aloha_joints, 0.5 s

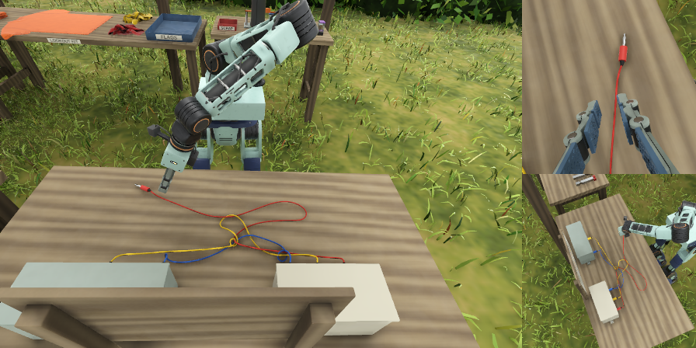R joints -46 59 -72 117 45 44 51, 436 -173 101, -6 -42 -91, -99 14 0, 27. Torso joints 396. Base. Camera 985 44 697, -69 10 -71, 8 99 6
[-0.806, 1.030, -1.260, 2.050, 0.794, 0.765, 0.889, 0.19, 0.396, 0.000, 0.000, 0.000]

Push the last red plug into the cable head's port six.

[-0.561, 1.126, -1.235, 2.002, 0.855, 0.809, 0.983, 0.19, 0.397, 0.000, 0.000, 0.000]
